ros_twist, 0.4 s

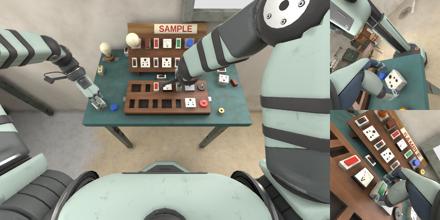R 506 -60 62, 0 -1 -100, 100 0 0, 38, tips 13 14 105, 20 65 105, 5 65 105, -8 36 47. L 426 296 48, 0 -1 -100, 69 73 0, 59, tips 12 -3 104, 20 -75 105, 6 -75 105, -8 -34 55. Base. Head 0 63. Camera 118 2 572, 45 0 -89, 0 -100 0

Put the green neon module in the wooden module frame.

right_twist: {linear: {x: 0.000, y: -0.001, z: -0.015}, angular: {x: -0.01, y: 0.00, z: 0.00}}
right_gripper: {position: 0.024}
right_thumb: {thumb_x: 0.000, thumb_y: 0.000, thumb_z: 0.000}
right_index: {index_x: 0.000, index_y: 0.000, index_z: 0.000}
right_middle: {middle_x: 0.000, middle_y: 0.000, middle_z: 0.000}
right_ring: {ring_x: 0.000, ring_y: 0.000, ring_z: 0.000}
left_twist: {linear: {x: 0.000, y: 0.000, z: 0.000}, angular: {x: 0.00, y: 0.00, z: 0.00}}
left_gripper: {position: 0.059}
left_thumb: {thumb_x: 0.000, thumb_y: 0.000, thumb_z: 0.000}
left_index: {index_x: 0.000, index_y: 0.000, index_z: 0.000}
left_middle: {middle_x: 0.000, middle_y: 0.000, middle_z: 0.000}
left_ring: {ring_x: 0.000, ring_y: 0.000, ring_z: 0.000}
cmd_vel: {linear: {x: 0.000, y: 0.000}, angular: {z: 0.000}}
head: {pan: 0.00, tilt: 0.00}
